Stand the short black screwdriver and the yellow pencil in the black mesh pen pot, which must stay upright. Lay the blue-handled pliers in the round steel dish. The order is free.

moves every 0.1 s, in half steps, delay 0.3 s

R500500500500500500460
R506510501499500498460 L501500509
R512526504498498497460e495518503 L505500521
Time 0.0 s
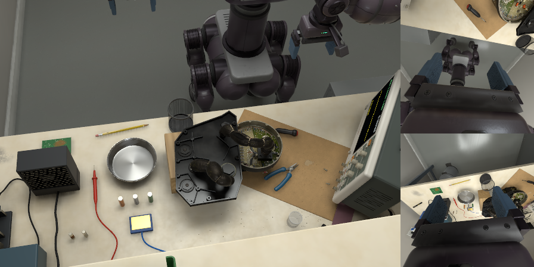C558 R459692467501600501599499517094e413677535 L580705443500600501401501484094e662674467

R525546504491494487500e489540512 L509500540
R538562503482488474460e486554532 L512500555
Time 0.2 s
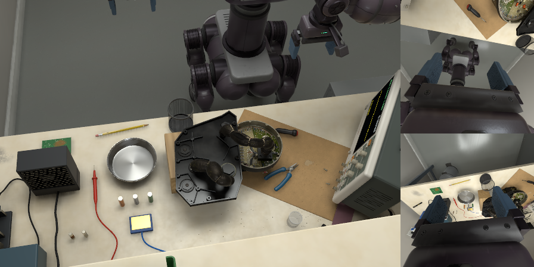C558 R460694467501600500599499517092e413678535 L580705444500600501401501484094e662674467

R546564502475484464460e488554550 L512498555
R546556500473482458469 L510498542
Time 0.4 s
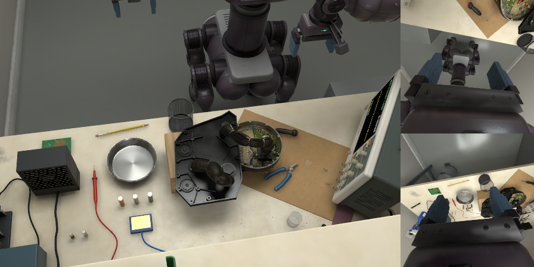C558 R462697467504600498598496519070e412681536 L581705447500600501401501484094e663674468

R546548492472482456500 L505500521
R546546490472480456500 L502502506
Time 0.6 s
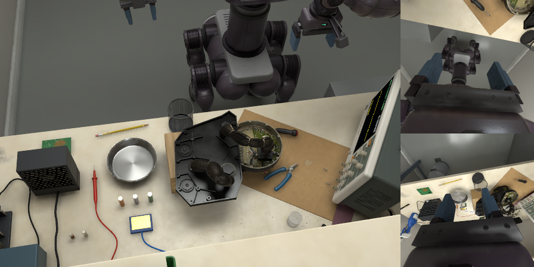C558 R466704468517598490596486525054e411687541 L582705454500600500401500484094e666673470

R549542490471480455500
R554538489471480455500
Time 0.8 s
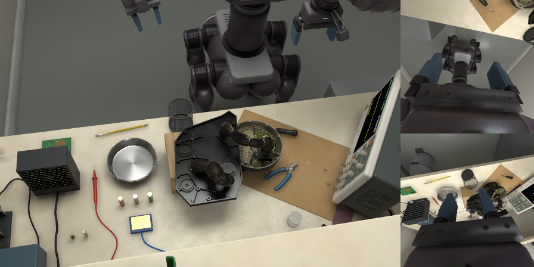C558 R472711467536591480589472535026e410692546 L582705456500600500401500484094e667672470

R557538484474480455500e499552516
R561538479474478455500e498550501
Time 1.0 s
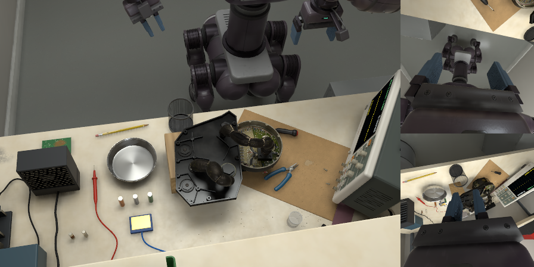C558 R476714466548584476583464542025e410698550 L583705456500600500401501484094e667672470

R567538477476478456500
R572536474476476456500
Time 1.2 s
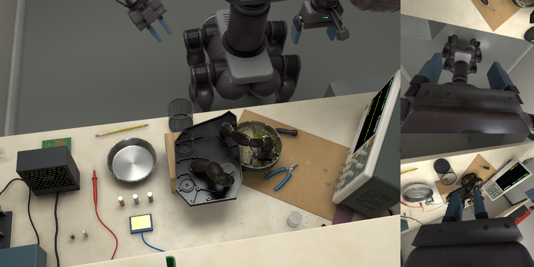C558 R483719464566570472571455554025e410704551 L582705456500600500401501484094e667672470

R579536469479472459500
R584536463477470467500
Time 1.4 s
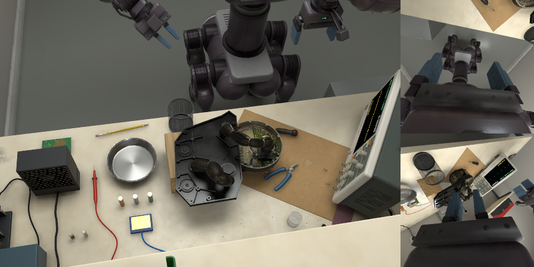C558 R490723462578556473559449563025e410709550 L583705456500600500401501484094e667673470

R585534460477470477500e503528396
R579530462478472489500
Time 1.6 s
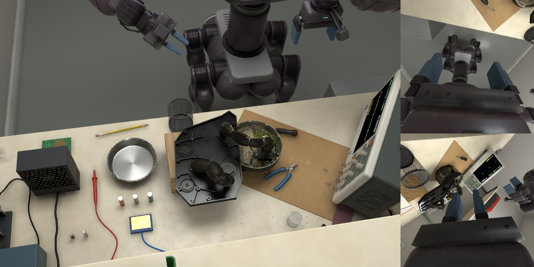C558 R496726459586546476548447570025e410716543 L582705457501600500401501484094e667672470

R571526462477474499500
R567522463476476504500
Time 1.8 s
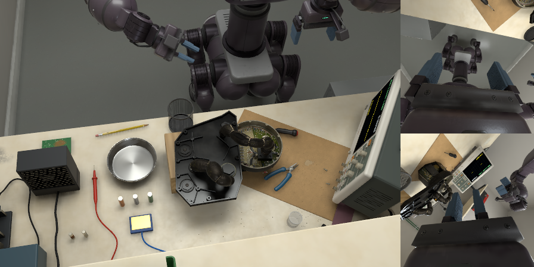C558 R508731454592535484532451581025e410720532 L582705456501600501401501484094e667673470

R562520464477478509500e517466398
R553518468481482511500
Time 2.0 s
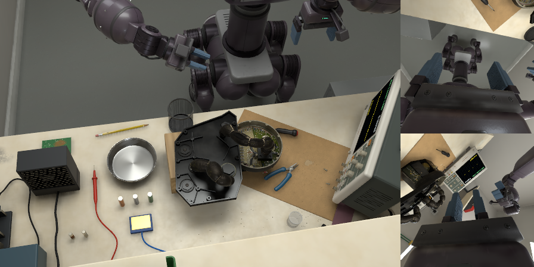C558 R515733451594534490525458587025e411719521 L583705456501600500401501484094e667673470

R542514473485486513500
R536514475488488514500e520492437
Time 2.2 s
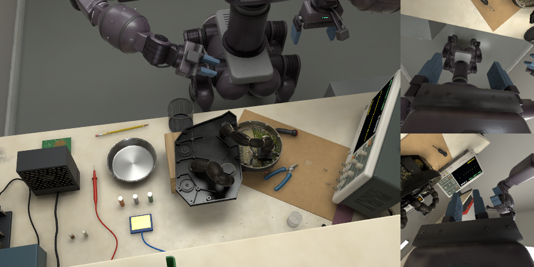C558 R521735447593536494519466592025e413717510 L582705456501600500401501484094e667673470

R539512473486488515500e523506438
R542510473487488516500e530508431
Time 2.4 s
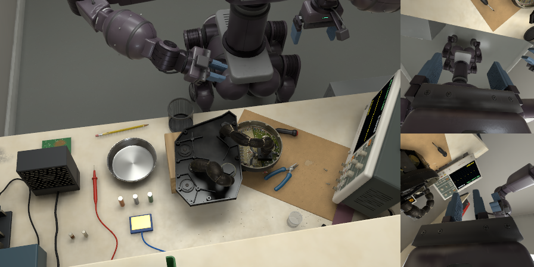C558 R525737444592540497516471594025e415714502 L582705456501600500401501484094e667672470

R542510473488486518500
R541510471488486518500
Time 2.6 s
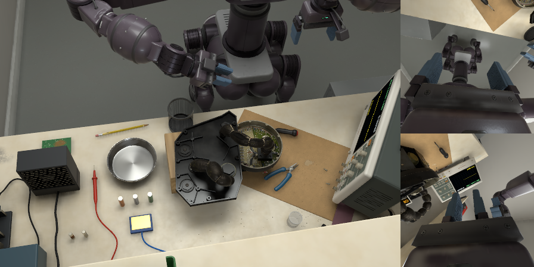C558 R528738442590543498514475596025e418715496 L583705456501600500401501484094e667672470

R546510468488486521500
R552510466486484525500
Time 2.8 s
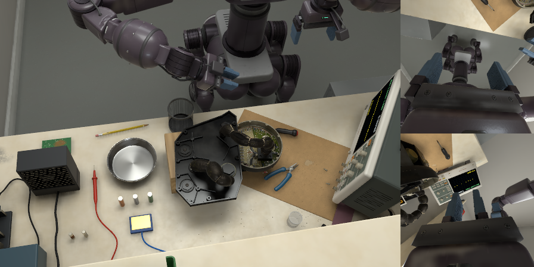C558 R533739439587549500511480597025e421716488 L583705456501600501401501484094e667673470

R556512461485482528500
R561514455482480534500
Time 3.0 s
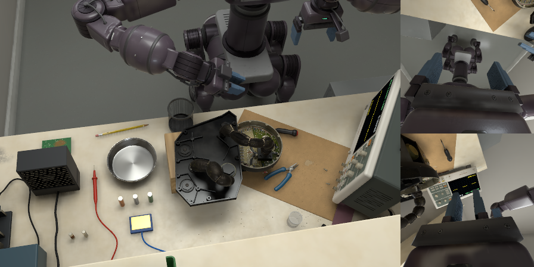C558 R538740435582557503506486599025e425719481 L582705457501600500401501484094e667673470

R568514450480480541500
R573514447479478544500
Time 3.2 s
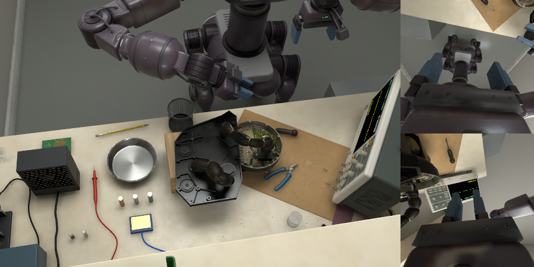C558 R544742431576565505500492600025e432722472 L583705456501600501401501484094e667673470

R570516444479480546500
R568518443480480548500
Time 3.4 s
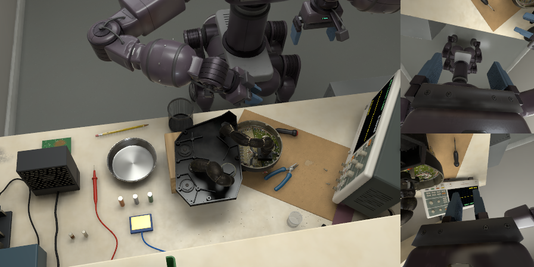C558 R552743425564576505494498600025e442723461 L582705456501600500401501484094e667673470

R563516444478482549500
R562516445477482548500
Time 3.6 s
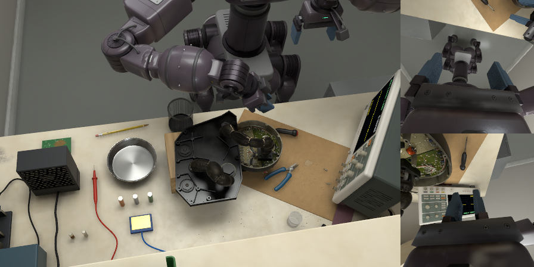C558 R557745421554584505488502599025e454722451 L582705456501600500401501484094e667673470

R559516444477482548500e619462454
R556518444479484546500e620460463
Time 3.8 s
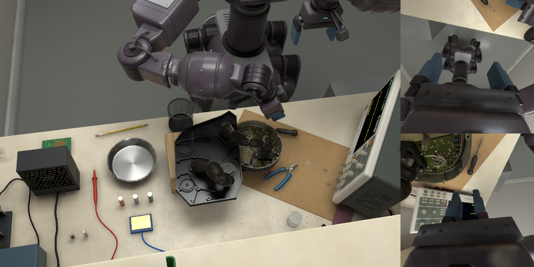C558 R565747414534594500478507597025e467720444 L583705456501600501401501484094e667673470

R554516445477486548500
R550520446478486549500
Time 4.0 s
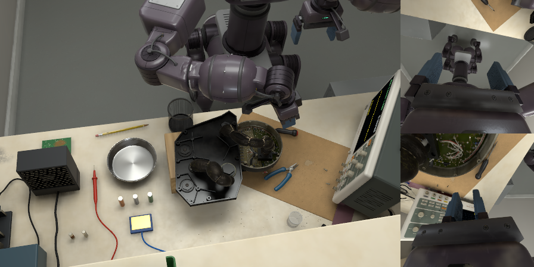C558 R571748408517598495471510595025e480716438 L582705456501600500401501484094e667673470

R549522444481486550500
R543526443481486550500
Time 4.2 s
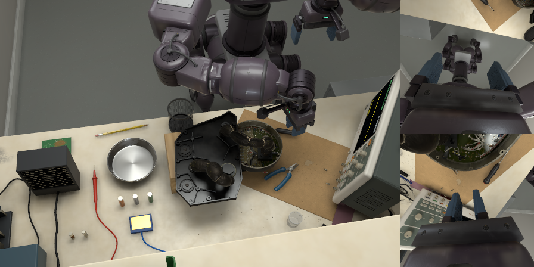C558 R577750402501599488464511593025e492712435 L582705456501600501401501484094e667672470

R535530442481488550500
R507544447484490550500
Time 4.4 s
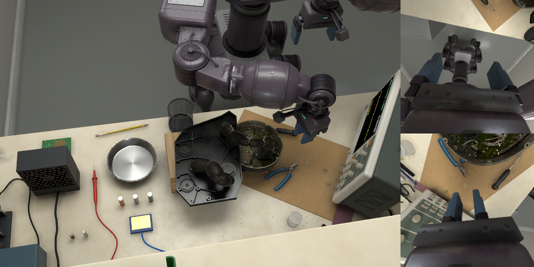C558 R582752396483597482458510590025e506709434 L583705456501600501401501484094e667673470

R469560456487492548500
R439570469492494535500
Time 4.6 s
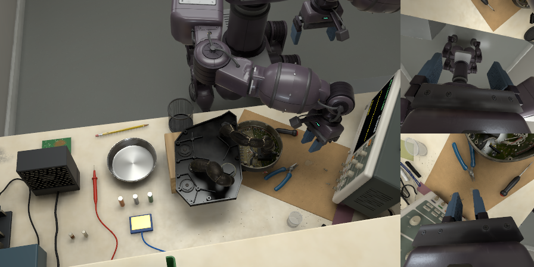C558 R585755390467591475452507588025e518707435 L583705456501600500401501484094e667672470

R432574479497494519500 L497500500
R448562488
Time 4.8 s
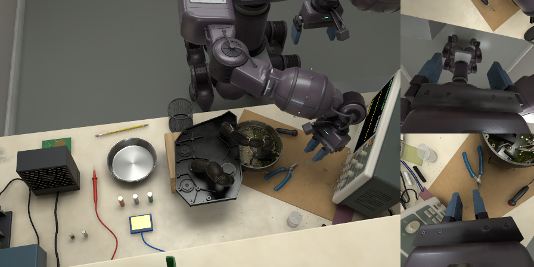C558 R580761386453583470449502586025e525709436 L583705456500600501401501484094e667673470

R474548494
R491526497e496506501
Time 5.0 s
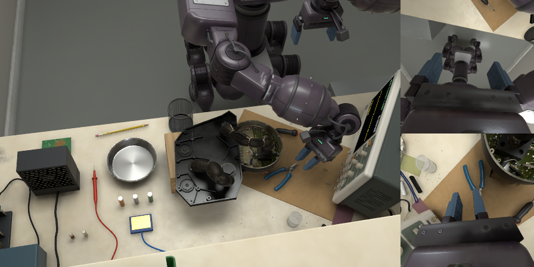C558 R574769384449580469448500585025e523712436 L582705456501600501401501484094e667673470

L501500502
R500500500
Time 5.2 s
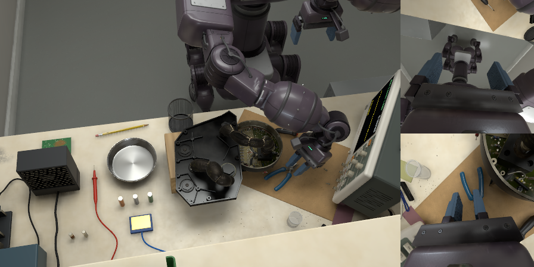C558 R572772384449580468448500585025e521715436 L582705456501600500401501484094e667672470

hold
hold
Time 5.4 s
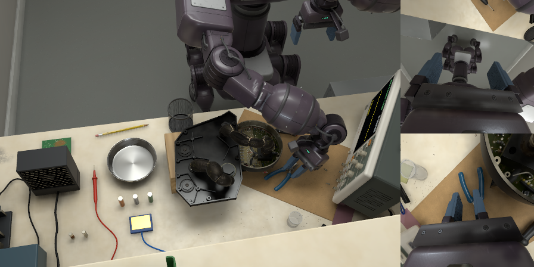C558 R571773384449580468448500585025e521715436 L582705456501600500401501484094e667672470

hold
R491504491498502501500 L500500500
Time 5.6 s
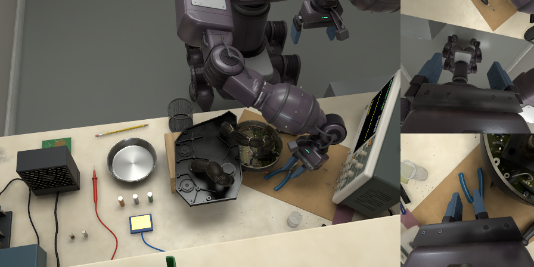C558 R571773384449580468448500585025e521715436 L582705457500600500401501484094e667672470

R482512485
R482526485498504501500
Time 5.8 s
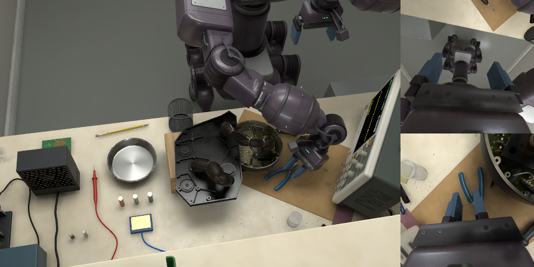C558 R571773384449580469448500585025e521715436 L582705456501600501401501484094e667673470

R488532489
R495526496
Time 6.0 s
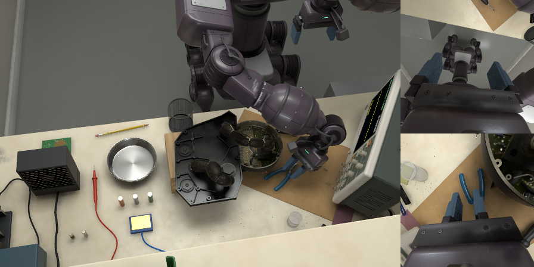C558 R570774382448580468448500586025e520715436 L583705457500600500401501484094e667672470

R496514498
hold
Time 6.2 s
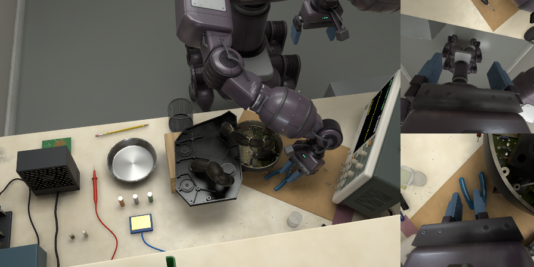C558 R568778381448579469450501586025e521717436 L583705456500600501401501484094e667673470

R500502500
hold
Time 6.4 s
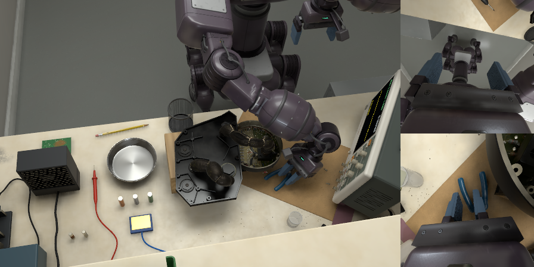C558 R568779381448579469450501586025e521718436 L582705457501600500401501484094e667673470

R500500500500500500475
hold
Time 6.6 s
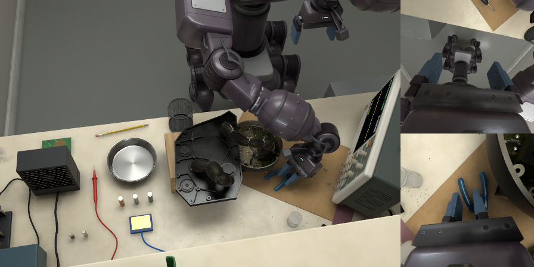C558 R568780381448579469450501586025e521718436 L583705457500600500401501484094e667672470

hold
hold
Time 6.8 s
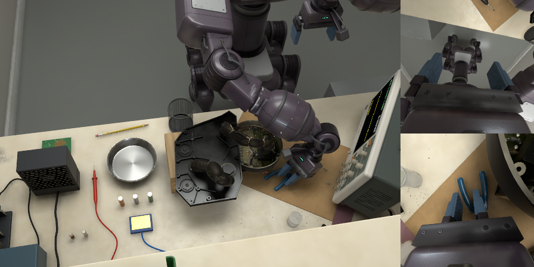C558 R568780381448579469450501586025e521719436 L583705456500600501401501484094e667673470

hold
hold
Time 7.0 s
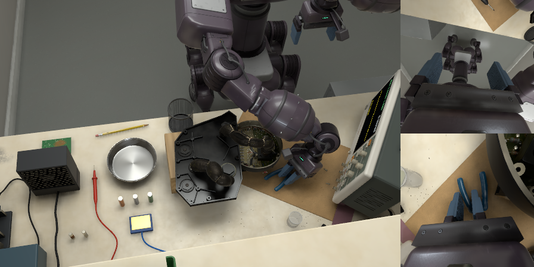C558 R568779381448579469450501586013e521718436 L583705457501600500401501484094e667672470

hold
hold
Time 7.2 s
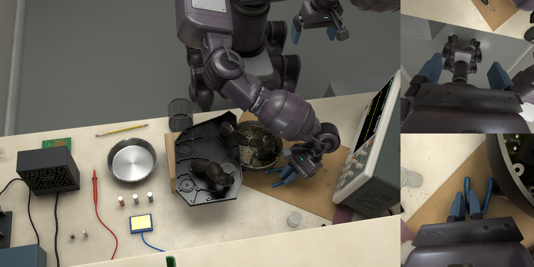C558 R568779381448579469450501586012e521718436 L583705457500600501401501484094e667673470

R504492499
R511480502498498497500
R524452503490494482500
R535430505484490470500
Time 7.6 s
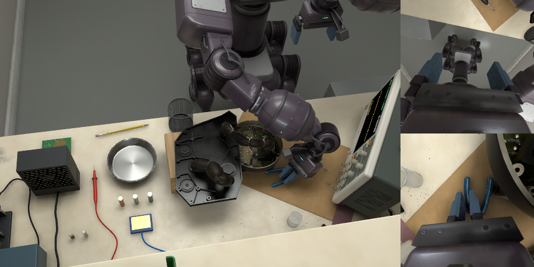C558 R568779381448579469450501586012e521718436 L582705456500600501401501484094e667673470

R541412503480488465500
R541408503482488467500e462452495
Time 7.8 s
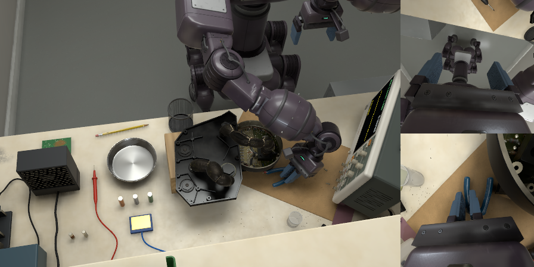C558 R570775381452581465448506585012e519716436 L583705456500600501401501484094e667673470

R533398499488492479500e482444495
R521392495497496495500e502442499
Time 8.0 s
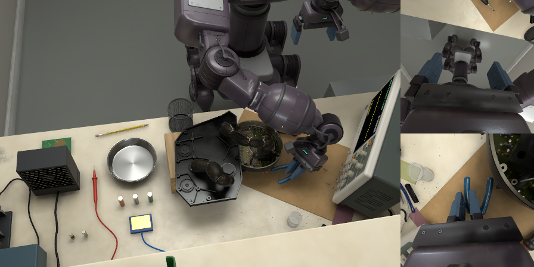C558 R574768382461583459446515583012e514712435 L582705457501600500401501484094e667672470

R505388487501496504500e506442501 L500500500
R485392479502494506500e495442503
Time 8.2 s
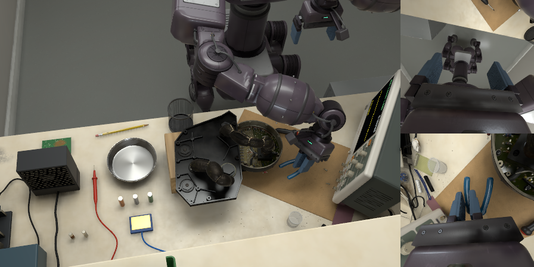C558 R578756381473583452445528579012e512706434 L582705456500600501401501484094e667673470

R459402473501492509500e473444504
R437416469500488510500
